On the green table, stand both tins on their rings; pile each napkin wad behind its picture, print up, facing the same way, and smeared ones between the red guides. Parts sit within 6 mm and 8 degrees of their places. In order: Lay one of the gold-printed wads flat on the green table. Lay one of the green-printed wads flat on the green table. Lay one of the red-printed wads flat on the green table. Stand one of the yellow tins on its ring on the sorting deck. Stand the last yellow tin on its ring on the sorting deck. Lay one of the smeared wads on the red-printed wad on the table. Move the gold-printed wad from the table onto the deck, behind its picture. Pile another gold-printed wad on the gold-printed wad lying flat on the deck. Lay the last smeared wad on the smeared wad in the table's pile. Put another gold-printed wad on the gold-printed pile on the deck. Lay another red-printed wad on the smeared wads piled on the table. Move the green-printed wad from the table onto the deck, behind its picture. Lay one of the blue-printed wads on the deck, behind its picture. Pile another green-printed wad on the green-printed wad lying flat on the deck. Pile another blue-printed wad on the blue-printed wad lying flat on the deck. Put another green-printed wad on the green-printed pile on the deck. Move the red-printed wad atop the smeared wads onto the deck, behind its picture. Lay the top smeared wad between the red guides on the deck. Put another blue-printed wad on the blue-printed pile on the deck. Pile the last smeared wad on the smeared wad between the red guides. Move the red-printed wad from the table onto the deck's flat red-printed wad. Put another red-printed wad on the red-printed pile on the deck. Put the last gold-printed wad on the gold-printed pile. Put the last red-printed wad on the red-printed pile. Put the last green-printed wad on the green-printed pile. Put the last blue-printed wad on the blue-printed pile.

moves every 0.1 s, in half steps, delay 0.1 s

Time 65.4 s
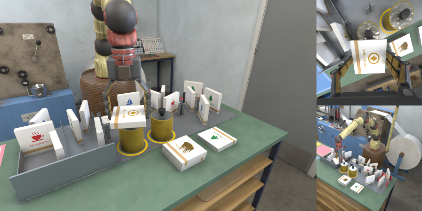C525 R478569375501600498600499507103e443458463

R441506612503574500500
R441516612504574502500
R438540614504576502500
R438562614503576500500
R447576600503566500500
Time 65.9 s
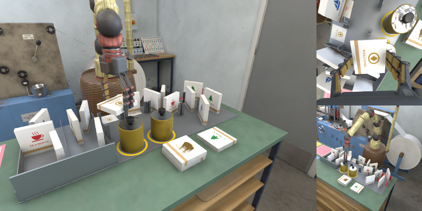C525 R461575405501600499580499440103e434444484

R459572577503550500500
R475550549501532502500
R488524523500516500500
R495504509
hold
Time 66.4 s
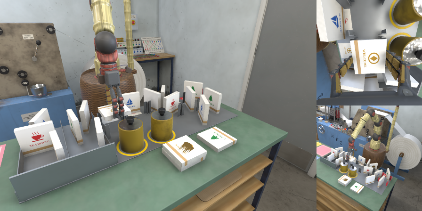C525 R454590420501600500554499416103e431444488

hold
hold
R498500501
R498504501498502501500
R498514501
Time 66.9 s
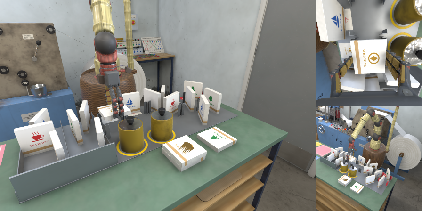C525 R453590420501600500555499416103e431444488

R498526501
R498540501
R498548501
R500552503
R498550501
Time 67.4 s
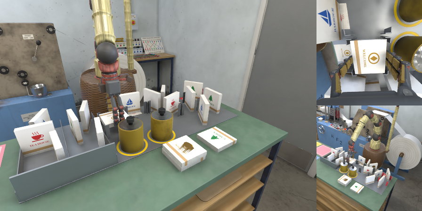C525 R453600420500600500554500416103e433448482

R498544501
R498532504500500500529
R500518503
R498506501
R498500501
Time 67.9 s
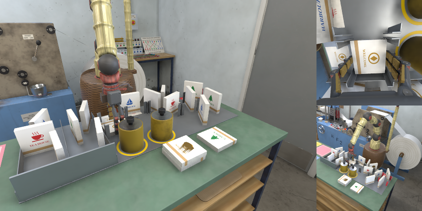C525 R453610420500600500554500416104e435454476

hold
hold
hold
hold
hold
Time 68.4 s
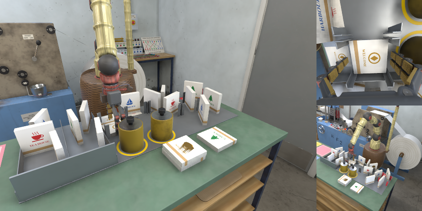C525 R453610420500600500554500416132e435454475

R500490503
R500476503
R498442501
R498412501
R499392498
R498392491498500504500
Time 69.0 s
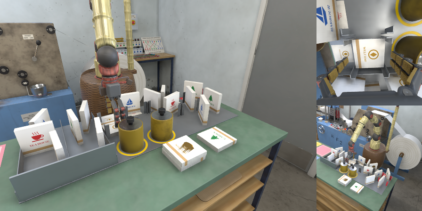C525 R453599420500600499554499416132e433448483

R498418466496504511500
R494450435492508519500
R491474397487512531500
R488478368482514538500
R488482374479514538500
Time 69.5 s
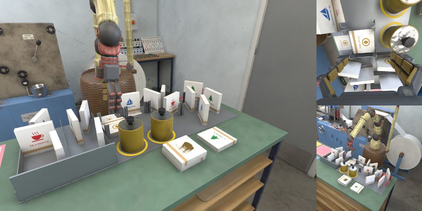C525 R452581406487599493549501413132e434444485

R488482399481510531500
R491486441485506520500
R495490471490502510500
hold
R499496498
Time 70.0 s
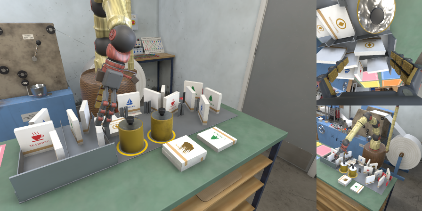C525 R450578383464592484541500409132e442453474

R500498500498500501500
hold
hold
hold
hold
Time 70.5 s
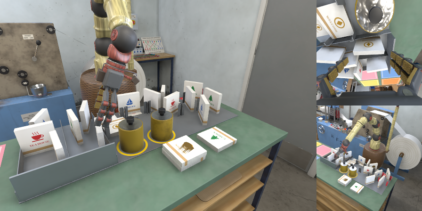C525 R450578383463591483541500409132e442453473

R497496503
R497496503
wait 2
R497500503
R498508504500498500500
R498524504
R500538503
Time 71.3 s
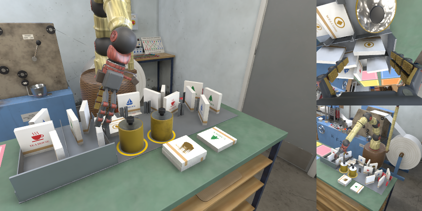C525 R450580383463591483542500409132e442453473

R498546501
R498544501500500500460
R498528501499500498460
R500512503499500498460
R500502503
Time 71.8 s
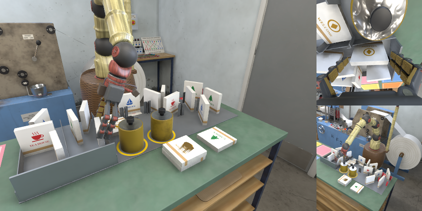C525 R450590383463591483541500409130e444458469

R500498503500500500460
R498498501500500500460
R498498501500500500490
R498498501500500500490
R498500501500500500490
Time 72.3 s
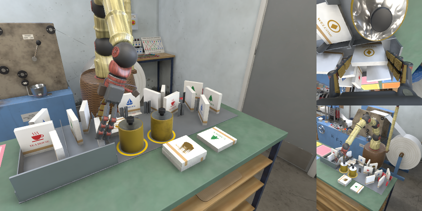C525 R450590383463591483541499409107e444459469

R498500501500500500490
R498500501500500500490
R498500501500500500490
R497498503
R497492503500500500490
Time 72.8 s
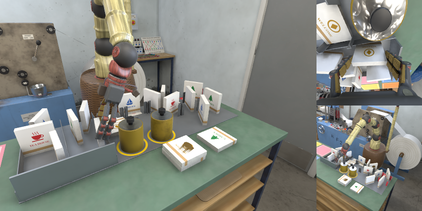C525 R450590383463591483541500409105e444459468

R497480503500500500490
R498444501499500498490
R500408503
R500376503500500500500
R501362502
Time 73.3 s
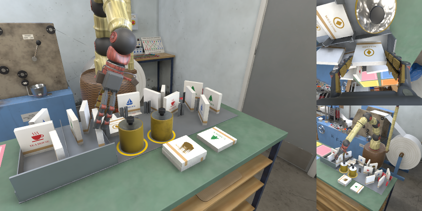C525 R450577383464592482542499409103e442453474

R510366500505500496500
R522388498510500490500
R549434491518498475500
R580480484526498459500
R599512482531496449500
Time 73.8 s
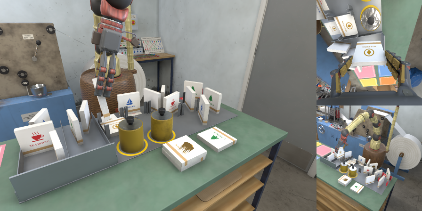C525 R458550382477597490543501410103e438444481

R606524481534496444500
R607526483533496440500
R605526484532496438500
R605536484531496439500
R607554483531496439500
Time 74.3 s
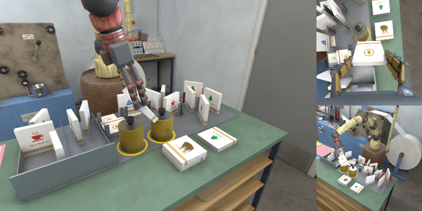C525 R483556378521596518549505413103e439457462

R605588484531496439500
R603616484529498440500
R592622487526500446500
R581608489522502451500
R557574495515502465500
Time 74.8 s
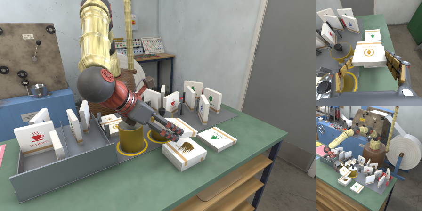C525 R510580372562566543555502417103e442492437

R531542500508502481500
R514512504502502490500
hold
Re501534502
hold
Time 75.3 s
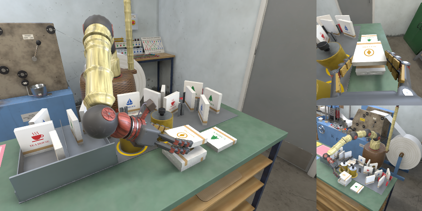C525 R519591371573550547555499416103e444510431

hold
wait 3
R501496504
hold
hold
R500502503498502501500
